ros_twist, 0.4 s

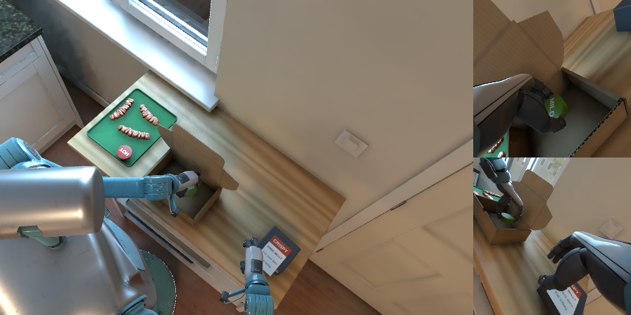R 389 -242 143, 15 30 -94, 76 58 30, 40, tips 15 19 124, 21 74 125, 4 74 125. L 400 54 74, 5 -1 -100, -100 -5 -5, 41, tips 15 -19 124, 21 -76 125, 4 -75 125. Base. Camera 111 -280 1318, 36 23 -90, 75 -65 13

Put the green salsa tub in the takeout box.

right_twist: {linear: {x: 0.000, y: 0.000, z: 0.000}, angular: {x: 0.00, y: 0.00, z: 0.00}}
right_gripper: {position: 0.040}
right_thumb: {thumb_x: 0.000, thumb_y: 0.000, thumb_z: 0.000}
right_index: {index_x: 0.000, index_y: 0.000, index_z: 0.000}
right_middle: {middle_x: 0.000, middle_y: 0.000, middle_z: 0.000}
left_twist: {linear: {x: 0.019, y: -0.068, z: -0.084}, angular: {x: 0.04, y: -0.08, z: 0.35}}
left_gripper: {position: 0.027}
left_thumb: {thumb_x: 0.000, thumb_y: 0.000, thumb_z: 0.000}
left_index: {index_x: 0.000, index_y: 0.000, index_z: 0.000}
left_middle: {middle_x: 0.000, middle_y: 0.000, middle_z: 0.000}
cmd_vel: {linear: {x: 0.000, y: 0.000}, angular: {z: 0.000}}
